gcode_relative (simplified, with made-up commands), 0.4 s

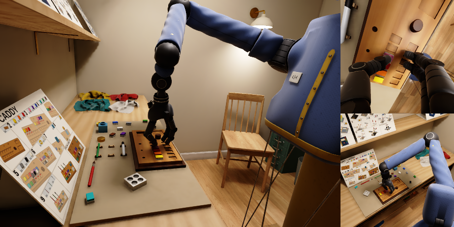R 655 -124 872, -6 -13 -99, -87 -48 11, 31, tips 0 -26 175, 15 27 178, -15 27 178. Base. Camera 740 645 1237, -15 -94 -30, -99 13 8

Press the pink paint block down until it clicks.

G91 G1 X-0.5 Y-0.3 Z-2.7 A0.0 B0.0 C0.0 S34.1
M100 (thumb) 0.0 -0.8 0.9
